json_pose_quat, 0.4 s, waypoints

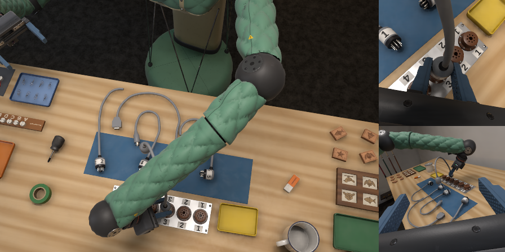R 692 -206 1083, 34 94 -7, 94 -34 0, 110. L 911 305 875, -46 46 -76, 70 72 2, 30. Camera 1019 431 1863, -35 -15 -93, -38 92 0
{"right": {"position": [0.692, -0.206, 1.083], "rotation": [0.390, -0.599, -0.420, -0.559], "gripper": 0.110}, "left": {"position": [0.911, 0.305, 0.875], "rotation": [0.318, -0.351, -0.870, -0.139], "gripper": 0.030}}

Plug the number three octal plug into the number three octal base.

{"right": {"rotation": [0.390, -0.599, -0.421, -0.559]}, "left": {"position": [0.911, 0.304, 0.875], "rotation": [0.322, -0.352, -0.868, -0.136], "gripper": 0.000}}
